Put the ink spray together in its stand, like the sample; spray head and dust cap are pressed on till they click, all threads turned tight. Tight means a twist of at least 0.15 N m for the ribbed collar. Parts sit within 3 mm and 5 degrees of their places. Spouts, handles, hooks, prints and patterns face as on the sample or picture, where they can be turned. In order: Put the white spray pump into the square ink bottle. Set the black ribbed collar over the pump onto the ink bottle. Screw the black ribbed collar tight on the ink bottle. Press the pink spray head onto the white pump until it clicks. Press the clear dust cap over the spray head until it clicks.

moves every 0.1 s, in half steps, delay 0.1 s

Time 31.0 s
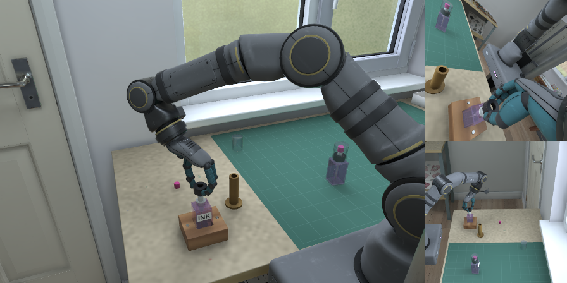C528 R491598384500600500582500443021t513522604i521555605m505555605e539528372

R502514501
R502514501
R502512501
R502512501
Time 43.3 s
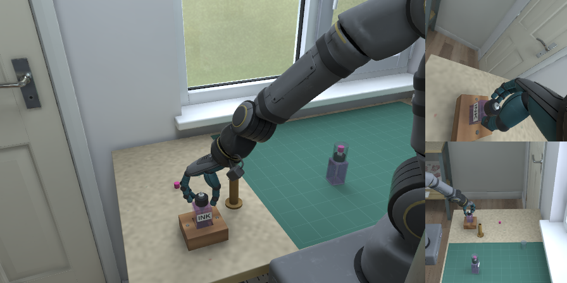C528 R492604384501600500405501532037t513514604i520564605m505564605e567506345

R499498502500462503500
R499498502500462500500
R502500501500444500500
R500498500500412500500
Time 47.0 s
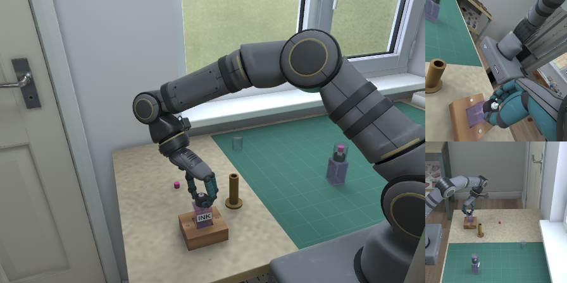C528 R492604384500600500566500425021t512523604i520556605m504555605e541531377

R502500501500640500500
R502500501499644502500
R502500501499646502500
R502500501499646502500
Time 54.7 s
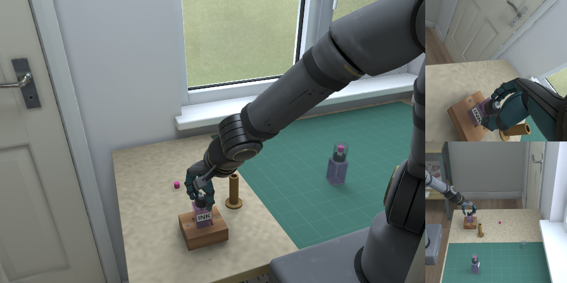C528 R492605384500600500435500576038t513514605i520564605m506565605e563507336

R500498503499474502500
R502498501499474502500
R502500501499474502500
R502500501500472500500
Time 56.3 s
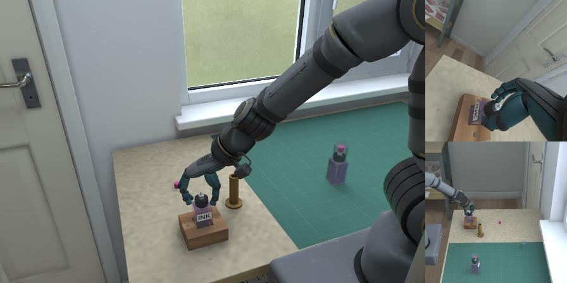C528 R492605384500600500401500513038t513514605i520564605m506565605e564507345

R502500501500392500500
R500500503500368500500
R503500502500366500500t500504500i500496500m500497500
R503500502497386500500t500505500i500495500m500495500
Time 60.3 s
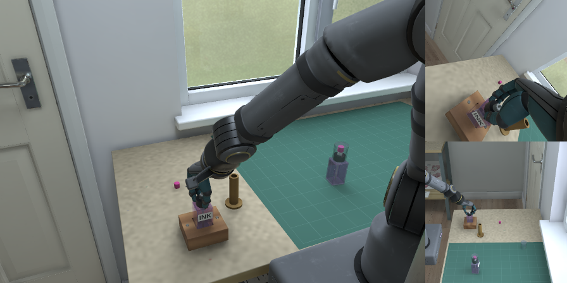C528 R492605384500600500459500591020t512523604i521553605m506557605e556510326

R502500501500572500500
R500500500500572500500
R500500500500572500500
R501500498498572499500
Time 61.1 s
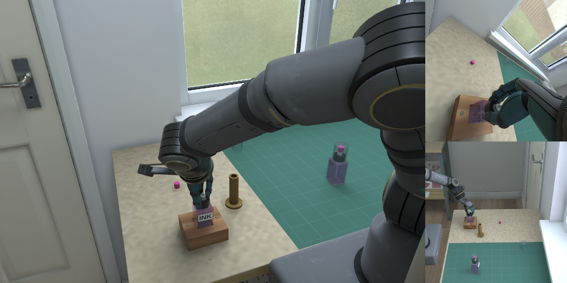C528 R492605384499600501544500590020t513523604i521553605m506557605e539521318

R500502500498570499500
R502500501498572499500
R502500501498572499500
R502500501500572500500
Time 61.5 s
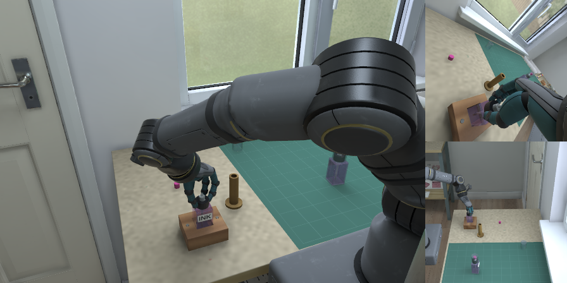C528 R492605384500600501573499568020t514523604i521553605m505557605e531528320

R502500501499570502500
R502500501499570502500
R502500501500570500500
R502500501500570500500
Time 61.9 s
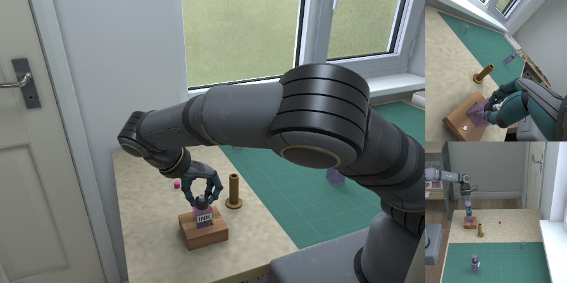C528 R492605384500600501596500529020t514523604i521553605m506557605e524533325

R502500501500570500500
R502500501499572502500
R502500501499570502500
R500500500497560500500
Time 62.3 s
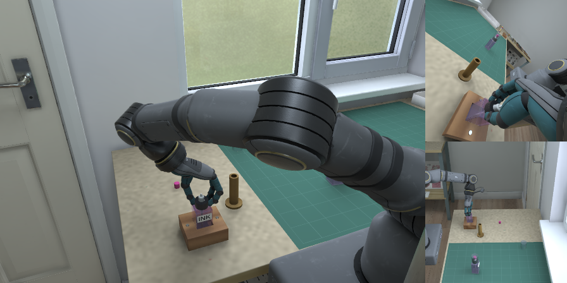C528 R492605384500600501600500493020t511523604i521553605m506558605e520537332

R500500500498544499500
R501500498500532500500
R501500498500526500500t510523492i497489495m498486494
R502498501500494500500
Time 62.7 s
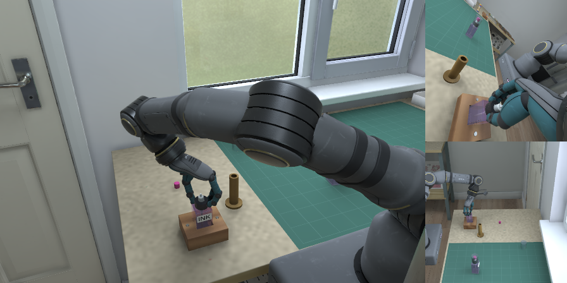C528 R492605384501600501594500467019t507523604i521552605m507559605e519539336

Rt512523492
hold
hold
Rt513524492m499486495
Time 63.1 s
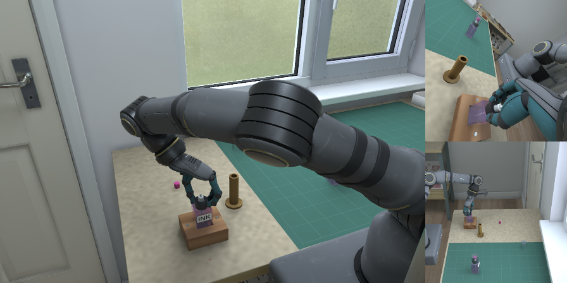C528 R492605384501600500596499472020t508523604i520552605m506558605e519539335

Rt508515496i498493498m499491497
Rt501503500i500499500m500498500
R500498500499500502500t500499500i500501500m500501500
Rt500499500i500501500m500502500
R502492501t501499500i500502500m500502500
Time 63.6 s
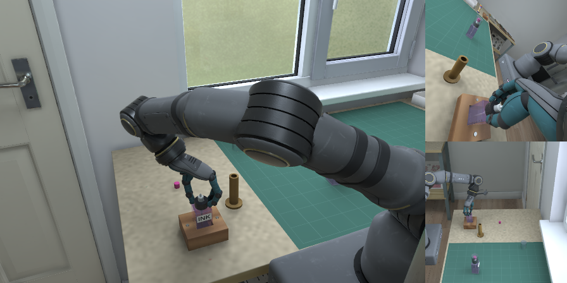C528 R492605384501600500596499472024t507521604i521554605m506561605e519539335

R503472500t501498500i500502500m500502500
R499454512500490503500t502492500i500509500m500507500
R487440538500464503500t504491500i499511500m499507500
R472450569499434502500t504500500i499502500m499498500
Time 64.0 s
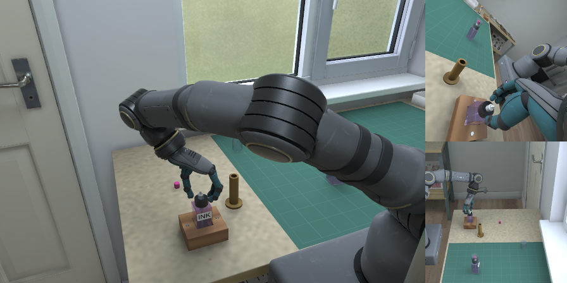C528 R491598387499600500599501483039t510514604i520563605m506567605e521537336

R459482596500404500500m499494500
R453516612500382500500t502505500i500496500
R451538618500370500500
R450544619502364501500
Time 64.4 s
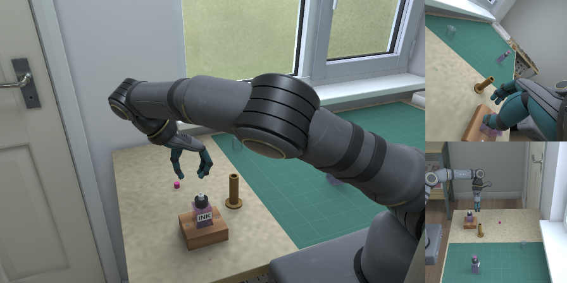C528 R484599402499600499593501537029t512518604i520560605m505560605e519539340

R450548619502362501500
R451554615502368501500
R455564606503384500500
R462570586503408502500
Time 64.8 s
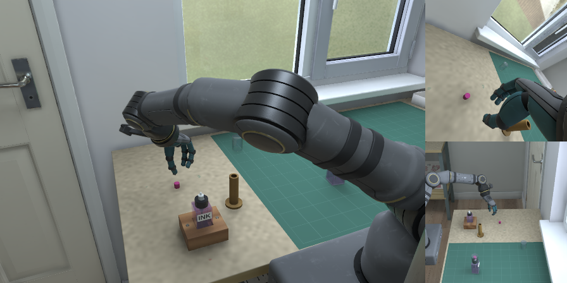C528 R476608421501600498543501590029t512519604i520560605m505560605e520538344

R476562557503442502500
R488548531
R495530514
hold
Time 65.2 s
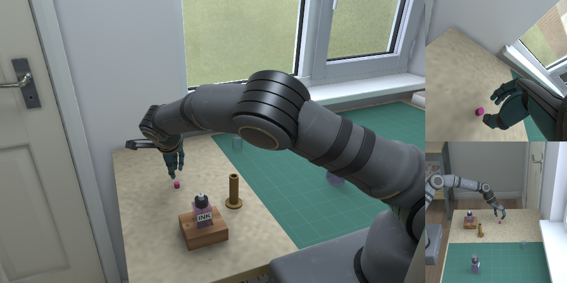C528 R472617429500600500519500598029t512519604i520560605m505560605e519540348

hold
hold
hold
R502504501500488500500
R502510501500474500500
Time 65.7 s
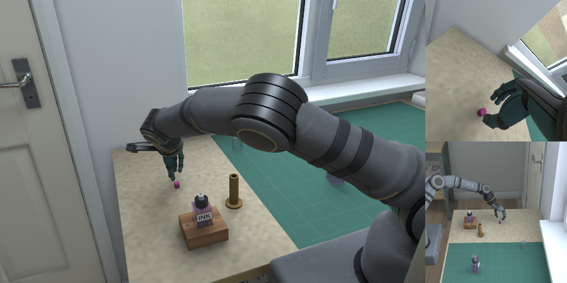C528 R472617429500600500518500598029t512519604i520560605m505560605e519541348

R502518501500450500500
R502522501500436500500
R503526500500438500500
R501528498500452500500t500501500i500498500m500497500
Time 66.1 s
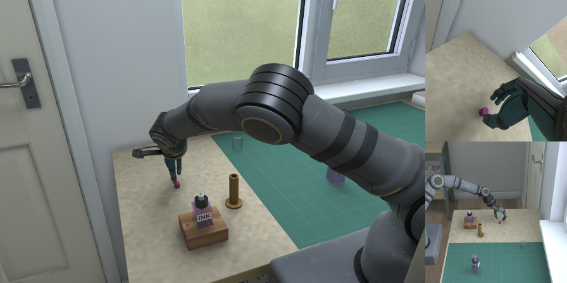C528 R472620429501600500491500600029t512519604i520560605m505560605e522536351

R500528500t500503500i500495500m500495500
R502524501499488502500m500495500
R502516501t500504500i500495500m500495500
Rt500504500i500495500m500495500
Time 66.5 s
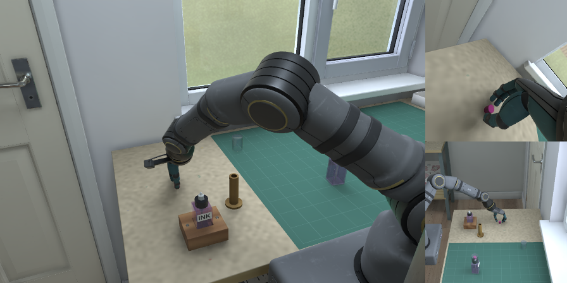C528 R472625429500600500475500597021t512521604i520555605m505555605e523536353

R502502501500500500500t500504500i500495500m500495500
Rt500504500i500495500m500494500
Rt500504500i500495500m500494500
Rt500504500i500495500m500494500
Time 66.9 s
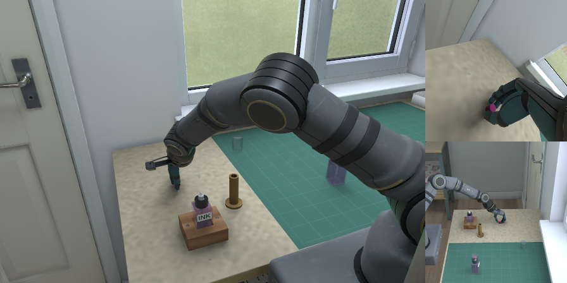C528 R472626429500600500475500597012t513525604i520550605m505550606e523536353

Rt500499500i500495500m500500499
Rt500502500i500498500m500498499
Rt501509498i499497499m500495498
Rt501515496i498496498m500492497
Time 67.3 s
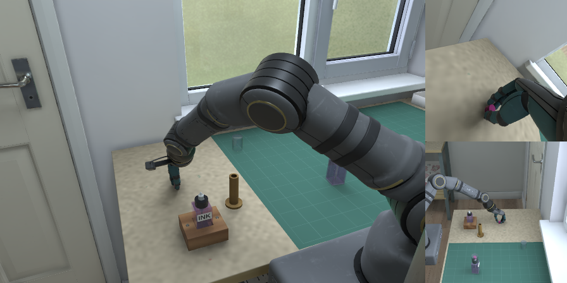C528 R472625429500600500475500597010t513525605i520546606m505548606e523536353

R501490498500498500500
R504474495500496500500t501514496i499494498m499492497
R512454477500486500500
R524434451500472500500
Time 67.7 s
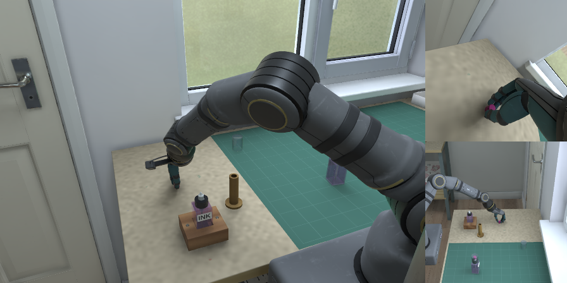C528 R472623428500600500474500597008t513526605i520546606m505547606e525533352

R536422424500456500500
R543420405500444500500t501514496m500492496
R546422397498434499500t501516495m500491496
R548424394498428499500t501517494i498493497m500491495
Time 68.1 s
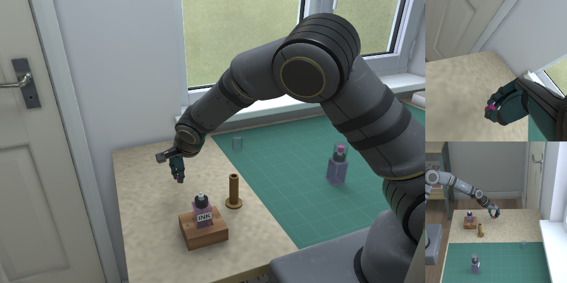C528 R479610414500600500447500585008t513526605i521546606m505547606e540517348

R548420394498426499500t501518494i498492497m499490495
R548418394500428500500
R547424395500434500500
R547438395500446500500
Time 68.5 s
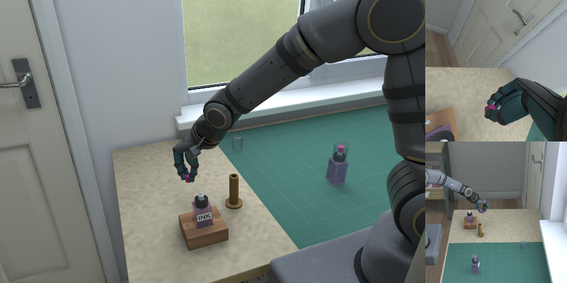C528 R485599398500600500420500561007t513527605i521546606m505547606e564507347

R537464413500460500500
R525492442
R513510472
R505514489
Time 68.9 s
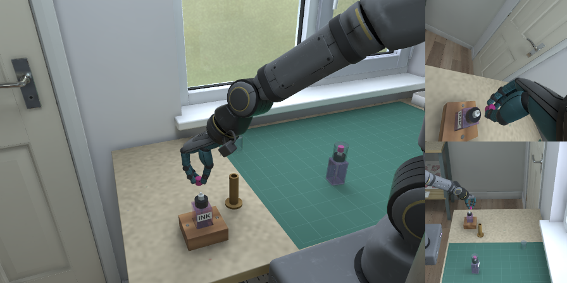C528 R491593385500600501409500542007t513527605i521546606m505547606e573506341

hold
R500504500498500499500
hold
R500500503
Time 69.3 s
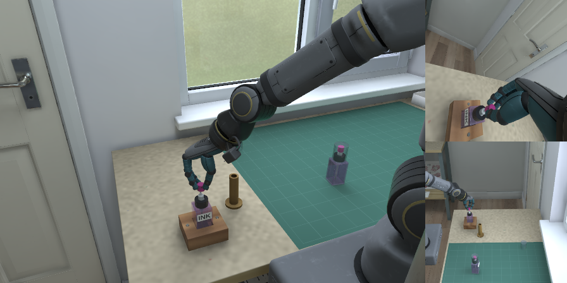C528 R492595384501600500409500542007t513527605i521546606m505547606e573506341

hold
hold
R502500501500498500500
R500504503500486500500
R499508502500476500500
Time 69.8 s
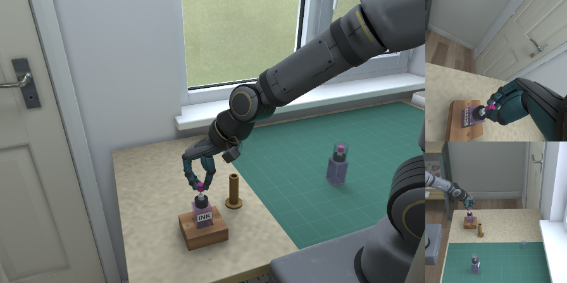C528 R492595384501600500409501541007t513527605i521546606m505547606e572506341

R498510503499476502500
R499512502
R500512503
R502512501
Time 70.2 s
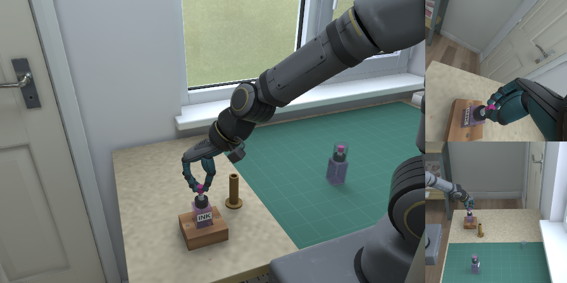C528 R491597384500600500405500530007t513527605i521546606m505547606e571506343

R502498501
hold
hold
hold
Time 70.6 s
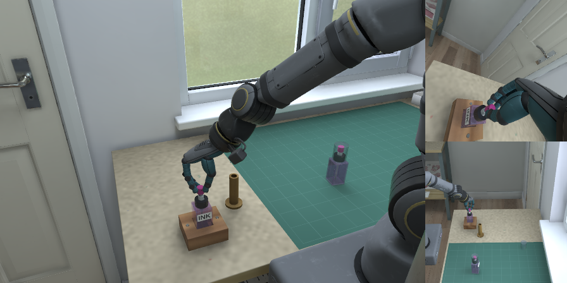C528 R491597384500600500405500530007t513527605i521546606m505547606e571506343

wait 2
R502502501
R502504501t502522491i497490495m500489494
R502506501t502523491i497489495m500488494
R502506501t502524490
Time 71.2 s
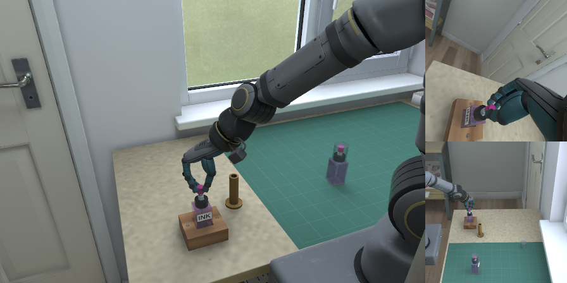C528 R491597384500600500405500530007t513527605i521545605m506547606e571506343

R502506501
R500508500
hold
R500508500
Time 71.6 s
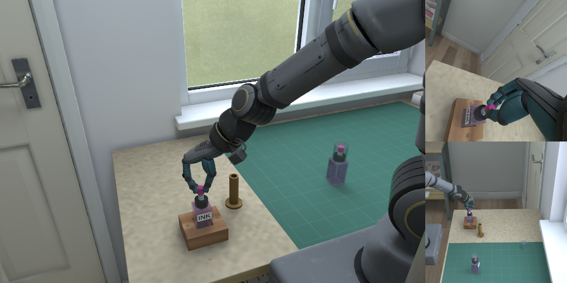C528 R491597385500600500405500530007t512527604i521545605m508547606e570506343

hold
hold
hold
Rt505524491m497486493
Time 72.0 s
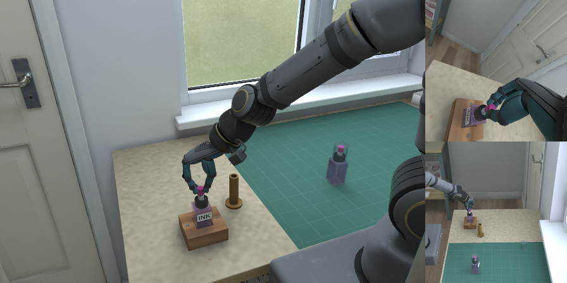C528 R491597385500600500405500530007t512527604i521545605m508548606e570506343

hold
hold
R504510505485500504500t505526489m495485492
R504512505475500507500
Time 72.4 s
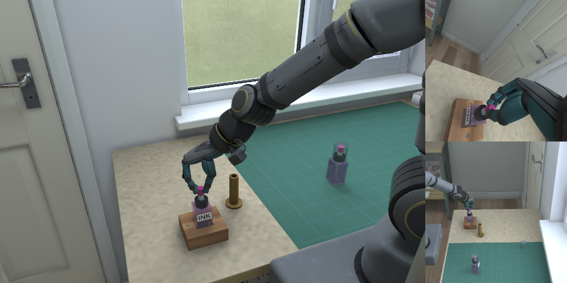C528 R491598385500600499405500530007t512527605i521544605m509548606e570506343

R503514502488500503500t505527488
R501514496511500495500
R500514493528500488500
R500510493535500486500
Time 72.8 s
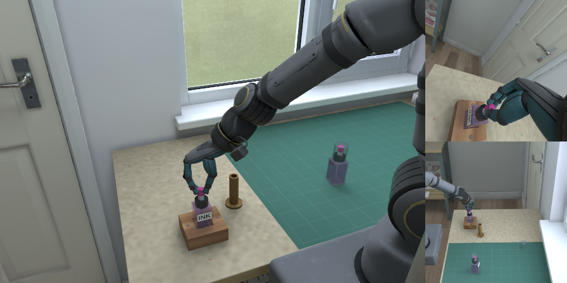C528 R492598385499600496405501531007t513527604i522545605m509548606e569506344

R499510494529500491500
R500510497508500499500t505526489i496489495m496483491
R503510502488500503500
R501508506478500506500
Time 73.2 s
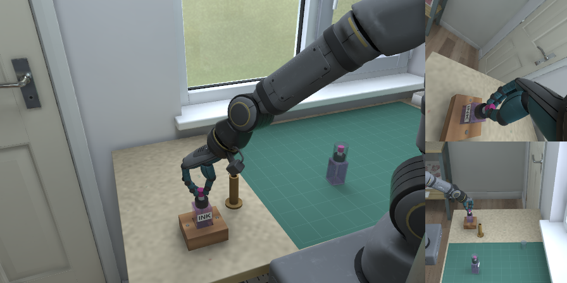C528 R492599384503600509405500531006t513527604i522545605m505547606e570506343

Rm500486493
hold
hold
Ri495487494m499488493
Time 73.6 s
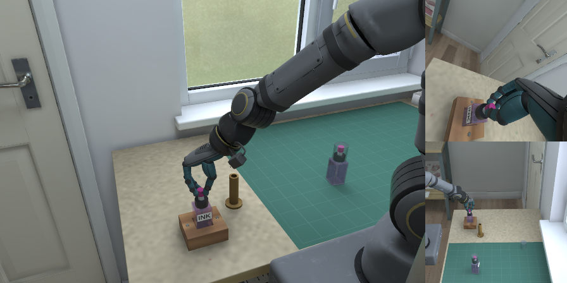C528 R492599385501600501405500531006t515527604i522546605m505545606e570506343

hold
R500506497497500500500
R500508500490500503500
R502508501484498505500
R500510500490498503500t502525489
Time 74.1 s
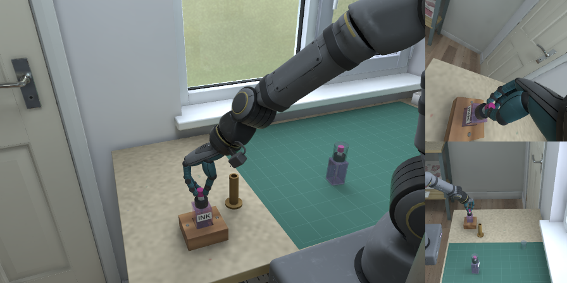C528 R492599385500600498405500531006t515528604i523546605m505545605e569506344

R500510497505500496500
R499510494518500493500m499489494
R498510493523500492500
R498510496511500495500
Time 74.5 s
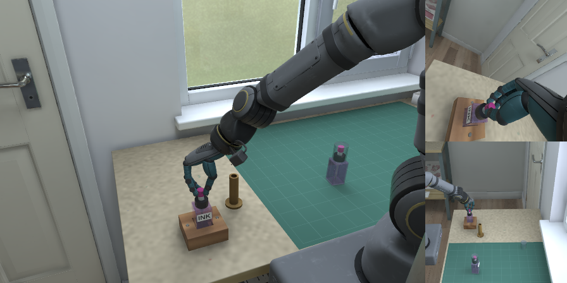C528 R492599385501600501405500530005t515528604i523546605m505545605e570506343

R498510499494500501500
R499510502488500503500
hold
hold
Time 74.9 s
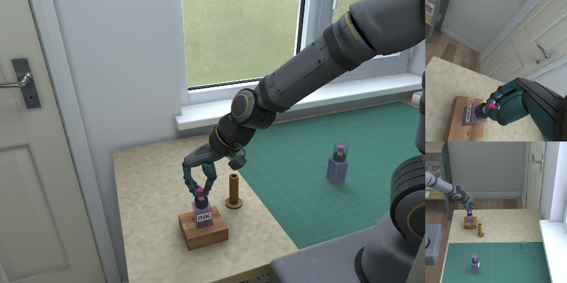C528 R492599385500600501405500531005t514528604i523546605m505545605e570506343

hold
hold
R498506499
R500502500498502499500t502522491m500491495
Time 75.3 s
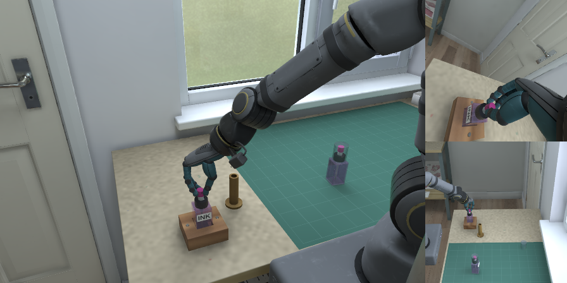C528 R492599385500600500405500530005t514528604i523546605m505545605e570506344

R500502500498514499500t502520493i495488495m500491496
R500500500498530499500t501519493m500492496
R500498500500538500500t501518494
R498498499500530500500t501517494i495488495m499492496
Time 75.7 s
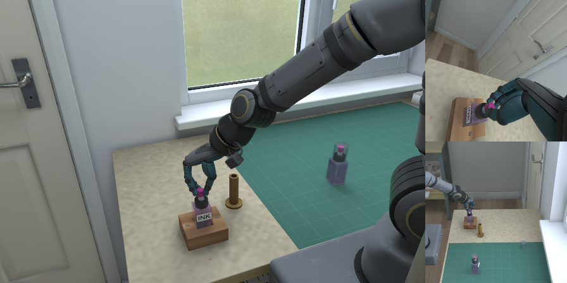C528 R492598385501600500410501544007t514527604i523546605m506546606e570506343

Rm499492496
hold
Rt503517494m499492496
hold
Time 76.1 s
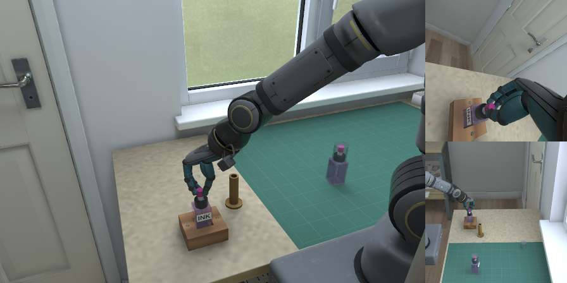C528 R491598384501600500413501548006t513527604i522546605m506547606e571506342

hold
Rt504516495i495490496
hold
R500502503
R499502502
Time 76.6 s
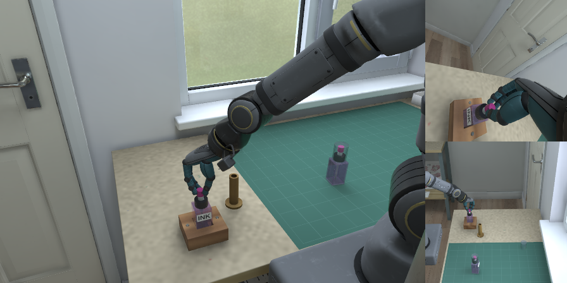C528 R491598384501600500413501548007t513527605i520547606m505546606e571506342

hold
hold
hold
R502502501500514500500
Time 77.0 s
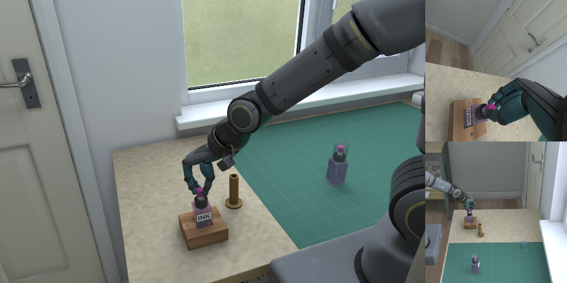C528 R491598384501600500412501548007t513527605i520547606m505546606e570506342

R502502501500528500500
R500502503500532500500
R500502503500524503500
hold
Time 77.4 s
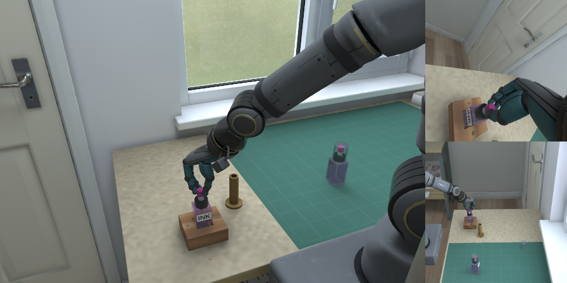C528 R491598384501600500420501560007t513527605i520547606m505546606e570506342

hold
hold
hold
hold
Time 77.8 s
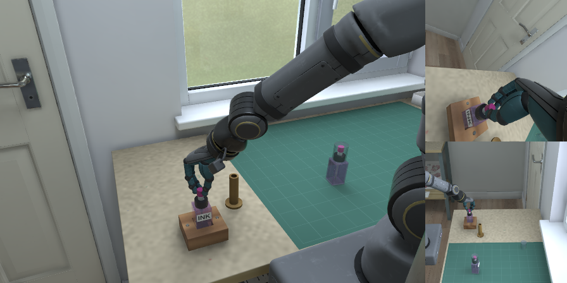C528 R491598384500600500422500562007t513527605i520547606m505546606e571506342

R500502500498486499500
R500502500498470499500
R500502500498458499500t503517494i498490496m500494497
R499502502500452500500
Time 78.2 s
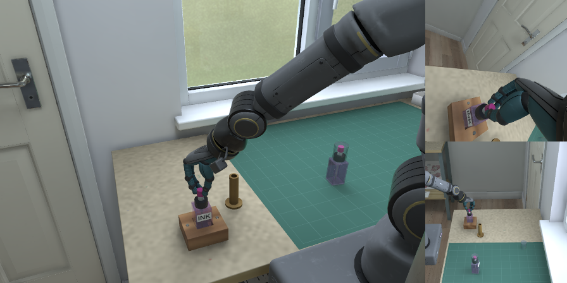C528 R492598384501600499414501552007t514527605i520547606m505545606e571506342

R499502502500450500500
R497502500502456501500t500516494
R497500500500470503500
hold
